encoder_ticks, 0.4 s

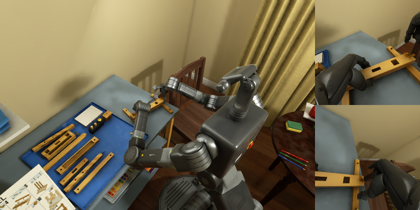R joints 43 17 -38 97 3 -104 60, 542 -166 84, -1 -3 -100, 87 -50 1, 60, tips 15 -3 125, 15 100 125, 6 43 74, -10 40 66, -21 40 59. L joints 50 20 -59 86 35 -56 59, 556 -10 39, -3 -43 -90, -100 8 -1, 30, tips 16 -24 124, 24 -69 125, 7 -69 125, -10 -43 56, -22 -41 51. Torso joints 299. Base. Camera -166 699 1137, 46 -53 -72, -70 -71 7
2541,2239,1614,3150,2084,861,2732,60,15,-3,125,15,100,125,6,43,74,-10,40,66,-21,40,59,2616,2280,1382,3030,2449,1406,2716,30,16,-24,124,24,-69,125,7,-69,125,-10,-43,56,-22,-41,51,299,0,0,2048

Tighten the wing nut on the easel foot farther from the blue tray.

2523,2350,1633,3207,2304,1042,2470,31,15,19,124,15,80,125,6,44,74,-10,40,65,-22,40,58,2612,2277,1378,3021,2445,1410,2715,15,18,-58,112,22,-52,120,6,-53,119,-10,-43,56,-21,-41,52,299,0,0,2048
